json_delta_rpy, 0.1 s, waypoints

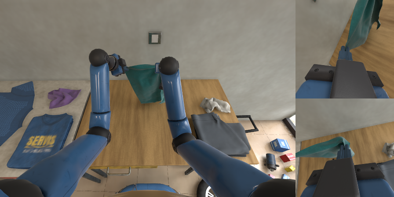R 691 -85 1173, 74 -1 -67, -2 -100 0, 3. L 693 125 1174, 61 -30 -73, -79 -29 -54, 2. Base. Head 0 52. Camera 106 0 1652, 62 0 -78, 0 -100 0

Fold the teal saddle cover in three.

{"right": {"position": {"x": 0.3, "y": -14.2, "z": 0.9}, "rotation": {"roll": 0.0, "pitch": 1.0, "yaw": 13.0}, "grip": 0.05}, "left": {"position": {"x": 0.6, "y": -12.2, "z": 0.3}, "rotation": {"roll": 0.0, "pitch": -0.1, "yaw": 0.6}, "grip": 0.00}, "base": {"forward": 0.0, "left": -0.1, "turn_left": 0.0}, "head": {"pan": -0.1, "tilt": 0.0}}
